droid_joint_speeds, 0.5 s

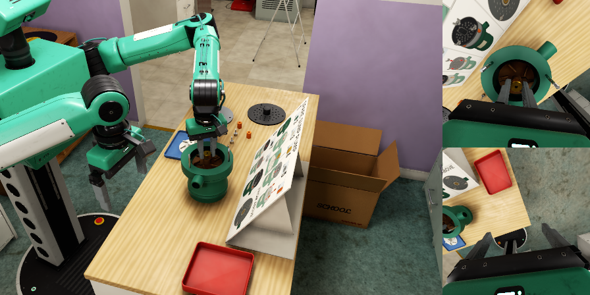R joints 120 40 -96 92 -67 102 -127, 586 -218 319, 0 0 -100, 0 -100 0, 110. L joints 108 32 -102 97 105 -86 17, 594 125 157, 0 0 -100, -71 -70 0, 25. Torso joints 604. Base. Camera 1014 -631 873, -34 70 -63, 90 45 1

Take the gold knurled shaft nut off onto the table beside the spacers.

[0.00, 0.00, 0.00, 0.01, 0.00, -0.01, 0.00, 0.00, 0.13, -0.03, -0.18, 0.01, 0.10, 0.13, 1.99, 1.00, 0.004, 0.000, 0.000, 0.000]
